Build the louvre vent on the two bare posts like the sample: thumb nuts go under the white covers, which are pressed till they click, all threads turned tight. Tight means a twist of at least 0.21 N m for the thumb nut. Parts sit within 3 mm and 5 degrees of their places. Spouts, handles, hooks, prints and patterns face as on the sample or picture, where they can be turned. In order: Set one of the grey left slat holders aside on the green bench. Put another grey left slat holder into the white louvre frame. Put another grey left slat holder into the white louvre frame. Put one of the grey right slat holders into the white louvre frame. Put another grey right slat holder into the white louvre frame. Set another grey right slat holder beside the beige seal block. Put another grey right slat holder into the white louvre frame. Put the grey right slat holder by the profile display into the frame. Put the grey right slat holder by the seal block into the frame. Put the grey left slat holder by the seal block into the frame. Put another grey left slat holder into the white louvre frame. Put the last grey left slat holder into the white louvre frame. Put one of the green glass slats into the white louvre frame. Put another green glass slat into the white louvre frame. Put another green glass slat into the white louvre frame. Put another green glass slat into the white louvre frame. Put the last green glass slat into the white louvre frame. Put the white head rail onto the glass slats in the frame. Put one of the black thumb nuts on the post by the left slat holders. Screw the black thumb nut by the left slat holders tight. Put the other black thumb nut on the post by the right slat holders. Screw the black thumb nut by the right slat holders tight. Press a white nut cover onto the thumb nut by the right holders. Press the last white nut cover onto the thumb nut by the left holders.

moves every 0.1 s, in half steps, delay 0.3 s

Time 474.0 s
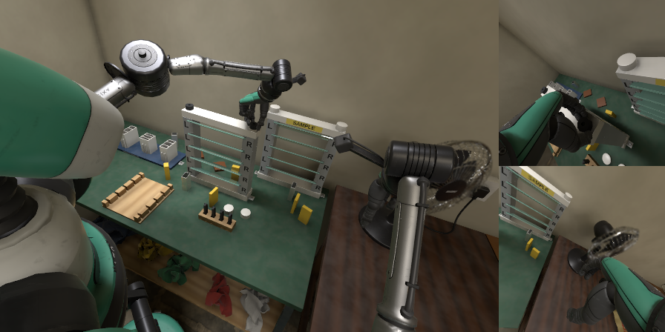C538 R572593337502600499564499577066t515506625i523587626m506587626r490540566l479539560e535598255 L511600433500600500552500415025t515474625i524434626m507433626r490460566l479461560e443550393

L499498498502600499500i498518494l501500497
L499498498501600497500m499514495r500500497e416524532
L499498498499600498500t503471489i497518494r500500497l501500497
L499498498500600500500i496517494m501514494r500500497
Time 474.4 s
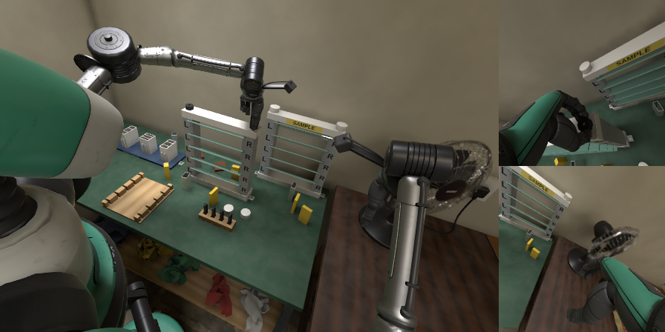C538 R572593337502600499564499577066t515506625i523587626m506587626r490540566l479539560e535597255 L511600433499600500481500402021t515471624i525435626m506435625r490460564l479461558e423547402

L499498498500600500500t502474490i496515495m501513494r500500497l500500498e459536517
L499496498499600498500t502479493i497513496m501511496r500500497l500500498
L499496498499600498500t502480493i497512496m500510496l500500498
L499496498502600499500t501482494i497511496m501509496r500499498l500499498
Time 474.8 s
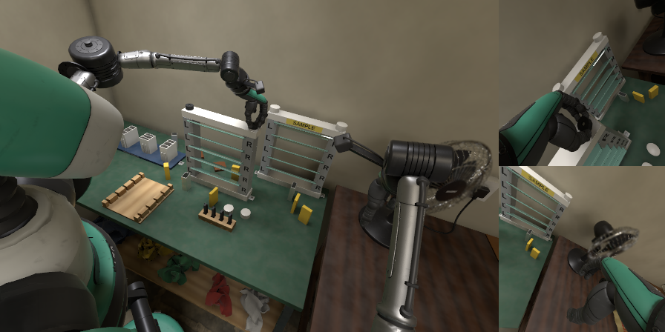C538 R572593337502600499564499577066t515506625i523587626m506587626r490540566l479539560e535598255 L511600433499600500420500441020t515470624i525436625m505435625r490460560l479461555e407554408

L499496498502602499500t500487496i498509497m501507497
L499496498502602499500t498489497i498509498m501505498l500499499e574516493
L499496496501592497500t498487496i498510497m500506498r499499499l500499499
L498494494501578497500t497485496i498511497m500507498
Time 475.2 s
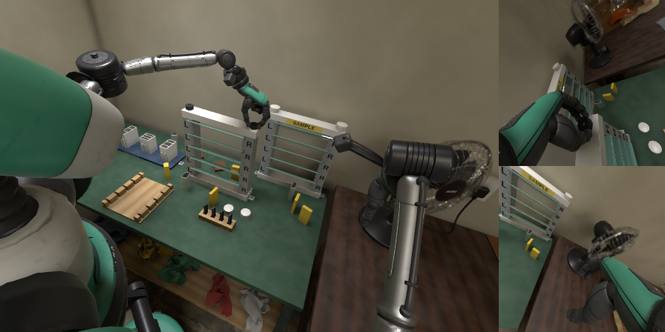C538 R572593337502600499564499577066t515506625i523587626m506587626r490540566l479539560e535598255 L511600433499600500400499509020t517471624i524435626m506435625r491460558l479460552e407561411

L498496494500550500500t497482494i498512496m501507497r499499499l500499499
L498496494500522500500t496480493i498513496m501508496r500498499
Li498512496m501508497
Lt495478493i498510497
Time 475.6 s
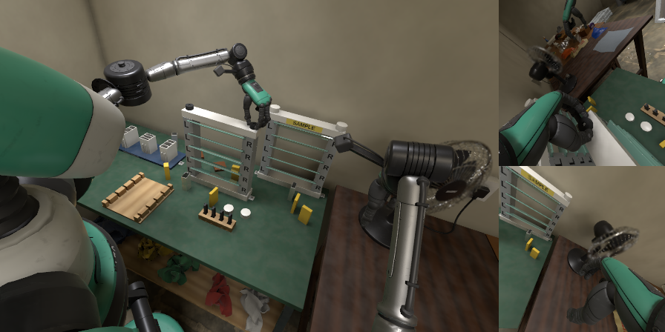C538 R572593337502600499564499577066t515506625i523587626m506587626r490540566l479539560e535598255 L511600433501600500424500565020t519471624i524436626m505436625r490459557l478459551e424565408

Lt497482494i499508497m500508497
L499496498501490502500t499492498i500503499m500503499
L499496498501474502500t501500500i501500500m500500499
L500496500500446500500t500501500i500499500m500499500e432488518
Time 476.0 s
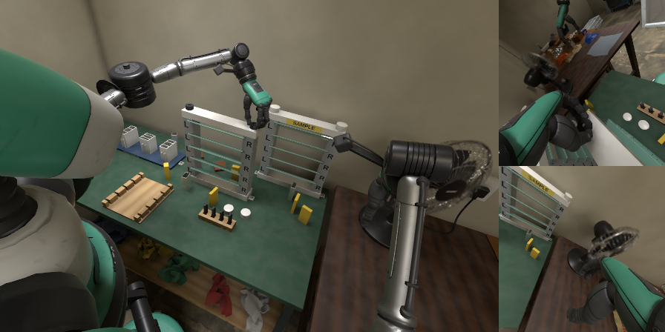C538 R572593337502600499564499577066t515506625i523587626m506587626r490540566l479539560e535598255 L511600433501600500427501569020t517471624i523438625m506435625r490457556l478458551e427565407

L498498501500418500500t501501500i500498500m500499500
L497498499500404500500t501501500i499497500m500498500
L499502498500400500500t501503500i499496500m500496500r500501501l500500501e435474502
L502500499497400499500t499503500i499494500m500495500r500500503l500501501
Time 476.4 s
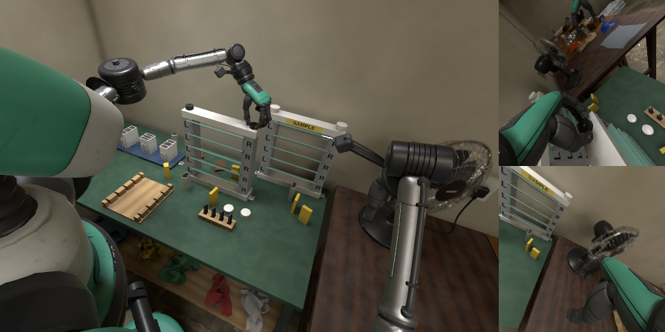C538 R572593337502600499564499577066t515506625i523587626m506587626r490540566l479539560e535597255 L511600433499600500411499545025t517474625i525436625m506434625r490457556l478458551e420564409

L502502499497400499500t498503500i500495500r500501504l501502505
L501498497500400500500m500499500r500503505l500501503
L499500498500398500500r500502506l501501506e527454482
L500498500500398500500t499500500r500501505
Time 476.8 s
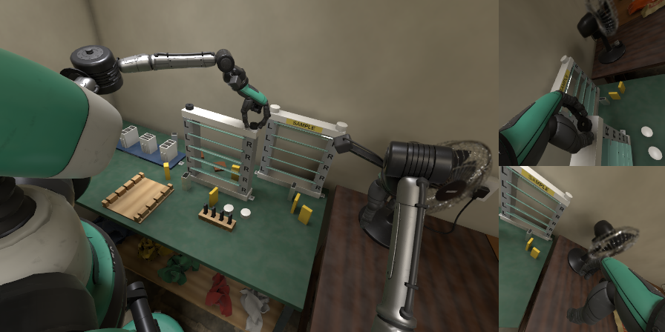C538 R572593337502600499564499577066t515506625i523587626m506587626r490540566l479539560e535598255 L511600433500600500403500474032t517477625i523430625m506429625r490458558l478459552e406559410

L501500502498398501500l501501504
L503500501499398503500r500500502l500500502e580466467
L502502499499398503500
L502498499499398503500
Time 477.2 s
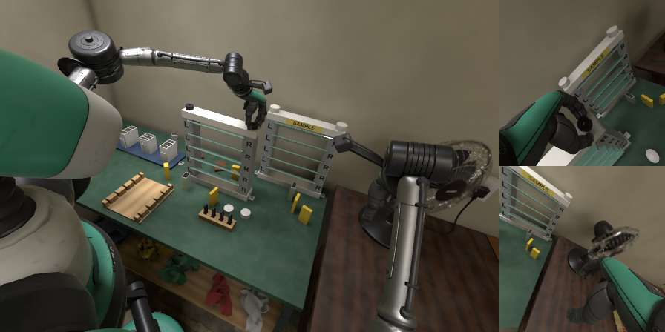C538 R572593337502600499564499577066t515506625i523587626m506587626r490540566l479539560e535597255 L511600433501600500446501416034t516478625i524429625m506429625r490460565l479461558e409550407

L499500498499398503500e601504457
L501500497499398503500
L501500497499398503500
L501502497498410501500
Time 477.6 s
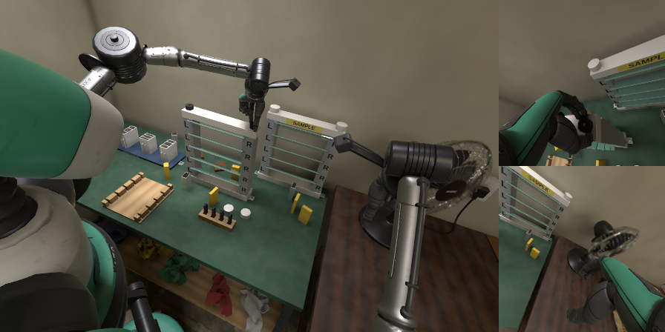C538 R572593337502600499564499577066t515506625i523587626m506587626r490540566l479539560e535598255 L511600433501600500517500401034t515478625i524429625m506429625r490460566l479461560e427546400

L501502497498426501500
L499502498498452501500
L499500496500480500500
hold
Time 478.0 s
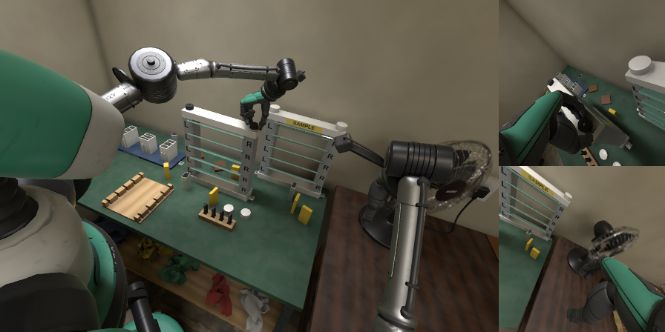C538 R572593337502600499564499577066t515506625i523587626m506587626r490540566l479539560e535598255 L512600433500600501576500435034t515478625i524429625m506429625r490460566l479461560e448552390

L498498501500500500500
L500500500
hold
hold
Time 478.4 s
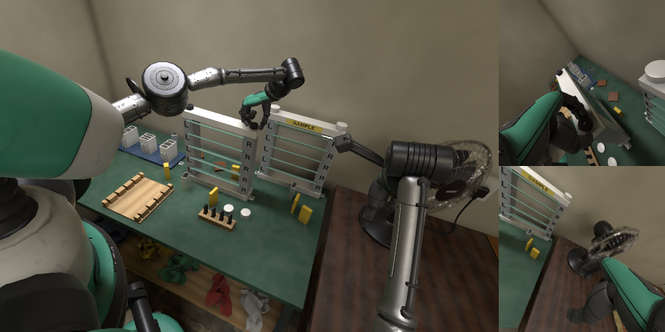C538 R572593337502600499564499577066t515506625i523587626m506587626r490540566l479539560e535598255 L511600433500600500585500448034t515478625i524429625m506429625r490460566l479461560e455558385

hold
L498498501500514500500t500495500i500504500m500504500
L498498501500530500500t500494500i500505500m500505500e464464524
L498498501500556500500t500494500i500505500m500505500
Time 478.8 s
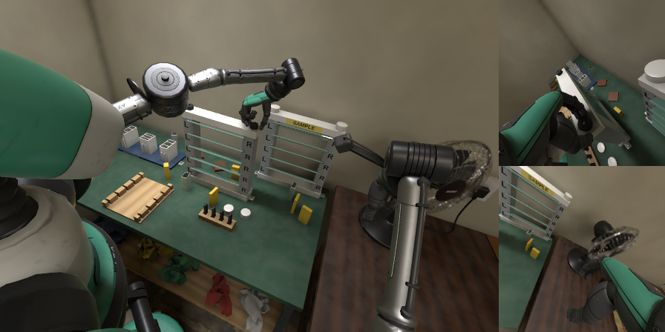C538 R572593337502600499564499577066t515506625i523587626m506587626r490540566l479539560e535598255 L512600433500600500585500448034t515478625i524429625m506429625r490460566l479461560e455558385

L497500499500578500500t499495500i500505500m500500499
L497500499500592500500t500496499i500502500m500502499
L497500497500598500500t500481494i499508498m500509497r500500498l500500498e402470546
L497500497500600500500t502468487i498515495m499516494r500500497e399496549
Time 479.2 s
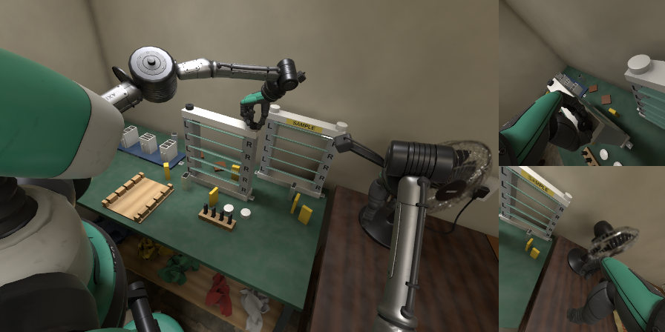C538 R572593337502600499564499577066t515506625i523587626m506587626r490540566l479539560e535597255 L512600433500600500565500424024t516472625i524433625m506433626r490460566l479461560e448552390

L499498498499600498500t501471488m499513495l501500497
L500498500499600498500t497475490i498514495m500511495r500500497
L502498499501600497500t493474490i498515495m501511496r500500497l501499498
L501496497501580497500t491473488i498516494m501512495l501500498e438522522
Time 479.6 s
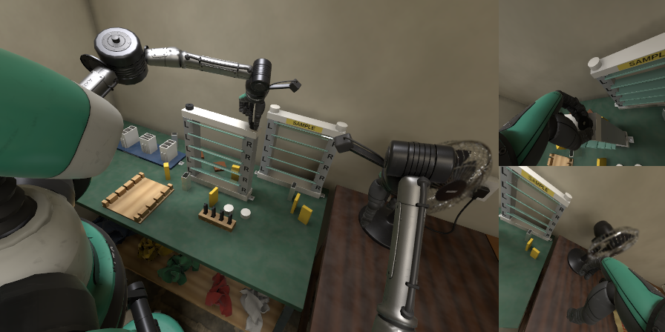C538 R572593337502600499564499577066t515506625i523587626m506587626r490540566l479539560e535597255 L511600433499600500500500400019t521469624i524434626m505435624r490460564l478461558e428546400

L499496498501554497500t490474489i498515495r500500497l500500498
L501496497500538500500t488476490i498514496m501511496l500500498
L501498497500486500500r500499497l500500498
Lt486476489i498514495l500499498
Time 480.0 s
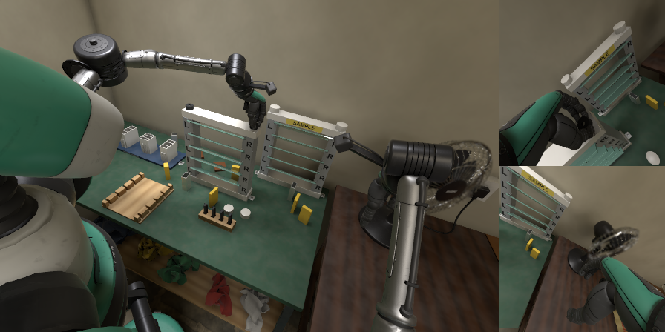C538 R572593337502600499564499577066t515506625i523587626m506587626r490540566l479539560e535598255 L511600433500600500441500419017t524467623i524435625m505436624r490460561l479460555e411552407

hold
Lt488475489r499499499l500499499
L497498499
L497498499500506500500t488476490i499512496r500499499l500499499
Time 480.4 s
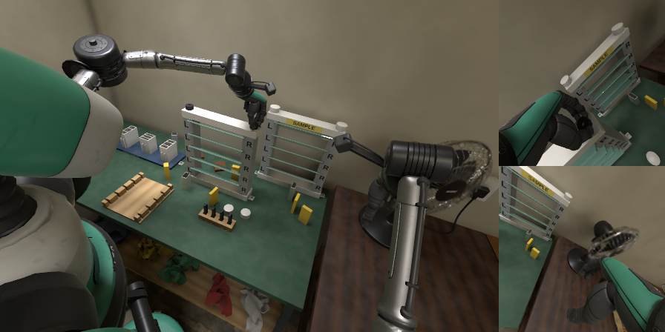C538 R572593337502600499564499577066t515506625i523587626m506587626r490540566l479539560e535597255 L511600433500600501443501418018t521468624i523435625m505436625r490459558l479460552e411552408

L497498499500512500500t487476490m501512495r500499499
L497498499500520500500
L497498499500530500500t486476489r500499499
L497498499500492500500
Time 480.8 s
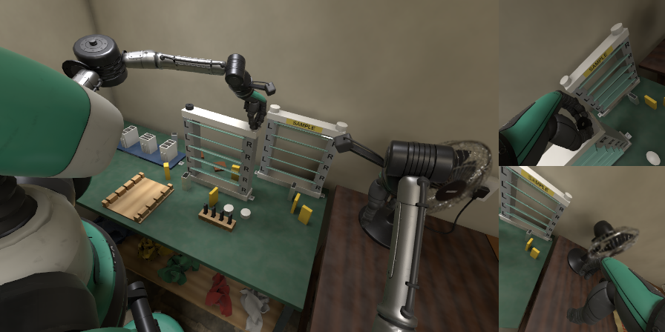C538 R572593337502600499564499577066t515506625i523587626m506587626r490540566l479539560e535597255 L511600433500600501442501419018t521468624i523435625m505436625r490458557l478459552e411552408

hold
hold
L498498501
hold
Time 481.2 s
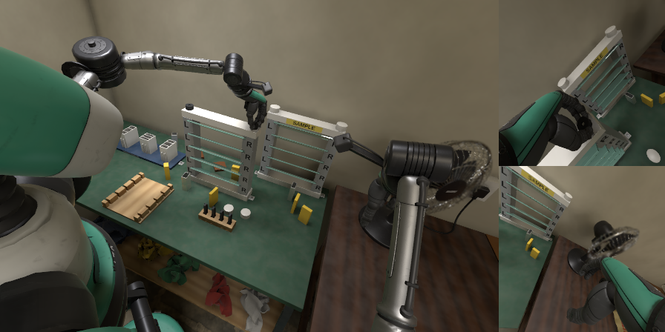C538 R572593337502600499564499577066t515506625i523587626m506587626r490540566l479539560e535597255 L511600433500600501440501420018t520468624i524436625m506435625r490457556l478458551e409553408

Lt494488496i499506498m500507497
Lt500499500i500499500m500501500
Lt500501500m500499500
Lt499501500i500498500m500498500
